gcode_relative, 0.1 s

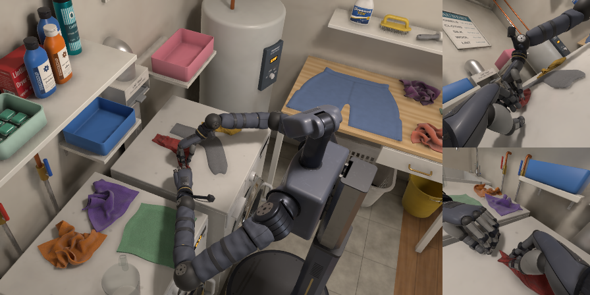R 579 -23 888, -13 37 -92, 79 60 13, 0, tips 16 39 126, 22 54 127, 4 53 127, -13 47 122, -27 49 109. L 531 40 881, 40 -53 -75, -45 59 -67, 16, tips 15 -31 125, 21 -62 125, 4 -62 125, -13 -63 122, -27 -65 109. Base. Camera -112 989 2224, 32 -63 -71, -86 -51 6

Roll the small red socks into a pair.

T1 G91 G1 X1.1 Y-0.8 Z0.9 A2.0 B1.2 C0.2 S0.0
T2 G91 G1 X1.2 Y-1.4 Z-0.5 A0.2 B0.1 C0.0 S15.3
